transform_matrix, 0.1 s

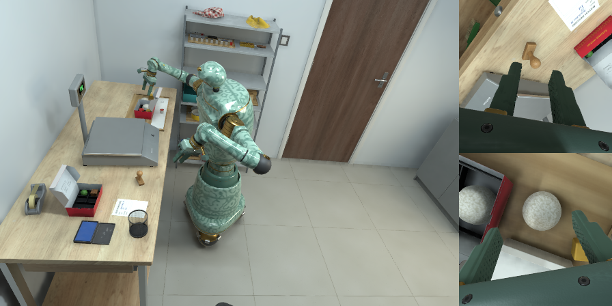R 389 -587 107, 28 6 -96, 23 -97 0, 77. L 432 358 233, 51 -21 -83, 85 22 47, 31. Base. Camera 787 1422 1157, -40 -69 -60, -90 40 15
right matrix: 0.934 0.228 0.277 0.389 0.219 -0.974 0.060 -0.587 0.284 0.004 -0.959 0.107; gripper: 0.077
left matrix: -0.089 0.853 0.515 0.432 0.952 0.224 -0.207 0.358 -0.292 0.472 -0.832 0.233; gripper: 0.031
base: 0.000 0.000 0.000

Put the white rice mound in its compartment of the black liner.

right matrix: 0.924 0.193 0.329 0.387 0.186 -0.981 0.052 -0.593 0.333 0.014 -0.943 0.084
left matrix: -0.089 0.853 0.515 0.432 0.952 0.224 -0.207 0.358 -0.291 0.472 -0.832 0.233
